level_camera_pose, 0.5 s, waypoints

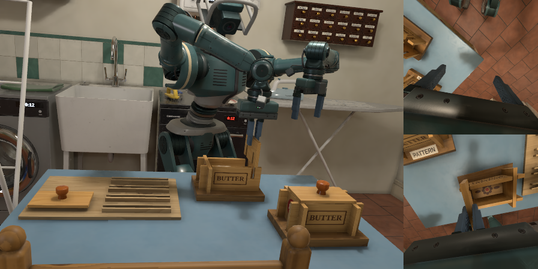R 173 260 926, 0 100 1, -99 0 -13, 9. L 372 196 1081, 0 100 0, 82 0 57, 110. Base. Camera 424, 2 26 96, 100 -8 0
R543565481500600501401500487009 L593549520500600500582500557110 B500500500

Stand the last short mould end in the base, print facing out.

R543572482500600501401500486000
